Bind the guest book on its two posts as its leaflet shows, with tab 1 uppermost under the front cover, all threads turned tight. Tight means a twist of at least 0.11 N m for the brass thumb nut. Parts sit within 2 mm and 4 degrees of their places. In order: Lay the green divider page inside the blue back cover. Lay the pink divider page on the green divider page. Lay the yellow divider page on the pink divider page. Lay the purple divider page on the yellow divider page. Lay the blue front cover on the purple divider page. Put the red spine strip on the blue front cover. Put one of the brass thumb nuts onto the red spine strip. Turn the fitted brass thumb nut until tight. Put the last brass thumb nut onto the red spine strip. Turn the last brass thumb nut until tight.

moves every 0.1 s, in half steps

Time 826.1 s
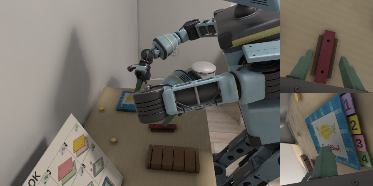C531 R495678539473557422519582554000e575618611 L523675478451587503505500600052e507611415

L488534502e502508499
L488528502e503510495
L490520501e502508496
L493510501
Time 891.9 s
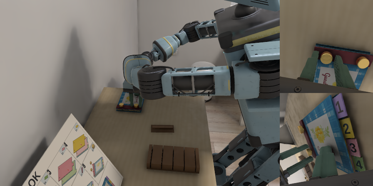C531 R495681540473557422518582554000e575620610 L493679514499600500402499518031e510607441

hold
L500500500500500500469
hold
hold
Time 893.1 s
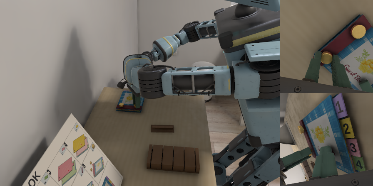C531 R495681540473557422518582554000e575620610 L494679514500600500465500594021e510606441

L498502501499608498500
L498502501499610498500
L497502503499610498500
L497502503500610500500
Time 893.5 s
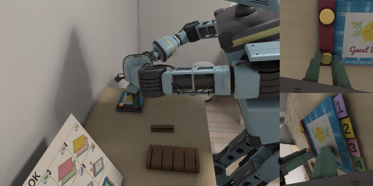C531 R495681540473557422518582554000e575620610 L494679514500600499545501589021e510606442

L497502503500608500500
L498502504500608500500
L498502504500608500500
L498502504499608498500
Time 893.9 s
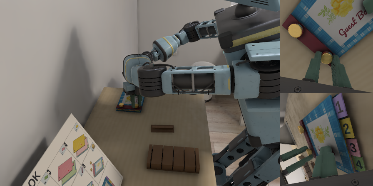C531 R495681540473557422518582554000e575620610 L493679514499600499596501529021e510605442

L500502506499610498500
L500502506502608499500
L501502504502608499500
L501502504500608497500
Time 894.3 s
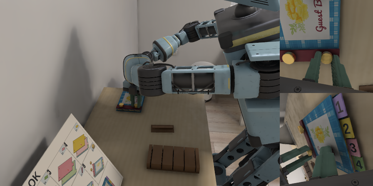C531 R495681540473557422518582554000e575620610 L493679514498600499587501451021e510605442

L501502504500610497500
L501502504499610498500
L503502503499610498500
L503502503499608498500
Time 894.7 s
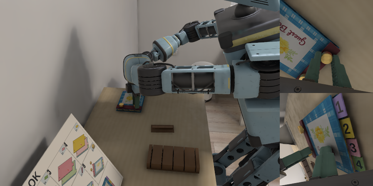C531 R495681540473557422518582554000e575620610 L493679514498600500524500403021e510604442

L503502503497608497500
L503502503497610497500
L503502503497610497500
L501502502499608498500
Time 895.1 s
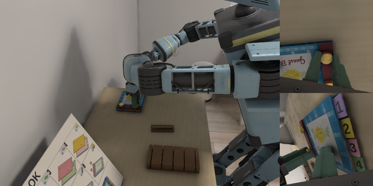C531 R495681540473557422518582554000e575620610 L493679514499600500446499416021e510604442

L501502502499608498500
L503502500499600498500
L501502502499564498500
hold
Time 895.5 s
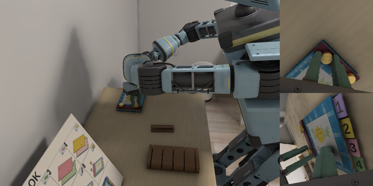C531 R495681540473557422518582554000e575620610 L493679514499600500409499459021e510604442

L500502500
hold
L500502500500500500510
hold
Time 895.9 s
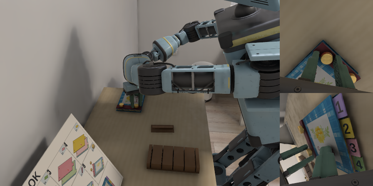C531 R495681540473557422518582554000e575620610 L493679514499600500408499460031e510604442

hold
hold
L500500500500492500500
L500500500500454500500e498494501
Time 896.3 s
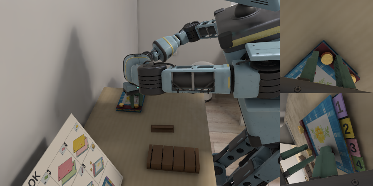C531 R495681540473557422518582554000e575620610 L494679514499600500411499454031e510604442

L498500501500416500500
L498500501501396502500
L500500500501392502500
L499502498501392502500
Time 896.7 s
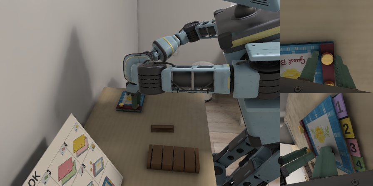C531 R495681540473557422518582554000e575620610 L494679514499600500468499405031e510603442

L499500498501390502500
L500500500503392500500
L500500500503392500500
L498500501500392500500
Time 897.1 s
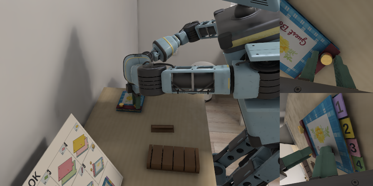C531 R495681540473557422518582554000e575620610 L493679514499600500547500412031e510604442

L498500501500392500500e501496504
L500500500501392502500
L499500498501392502500
L500502500501390502500
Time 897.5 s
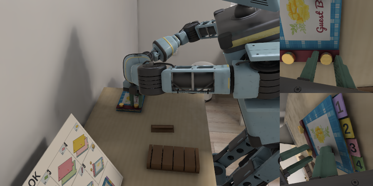C531 R495681540473557422518582554000e575620610 L493679514499600499593501464031e510604442

L500502500501392502500
L500500500500392500500
L498500501500390500500
L498500501501392502500
